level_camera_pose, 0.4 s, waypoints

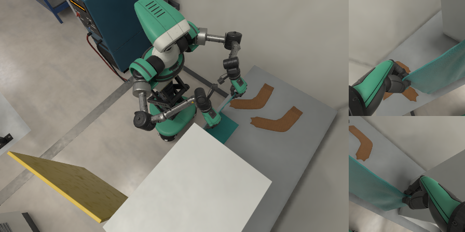R 158 868 344, -7 100 6, 75 10 -66, 0, tips 15 41 125, 21 51 126, 4 49 126, -12 48 122, -27 49 110. L 302 876 508, -7 100 6, -75 -9 66, 0, tips 14 -45 123, 22 -52 126, 3 -51 127, -12 -47 122, -28 -49 110. Base. Camera 1993, -5 91 40, 100 5 0
R539717336493600506575510434000t500500500i500500500m500500500r500500500l500500500 L576719377493600506425491566000t500500500i500500500m500500500r500500500l500500500 B500500500

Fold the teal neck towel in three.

R552731325487599511574517435001t507545472i497474486m502486492 L588733366487599511426483565000t507460474i496527486m503517490r500499500
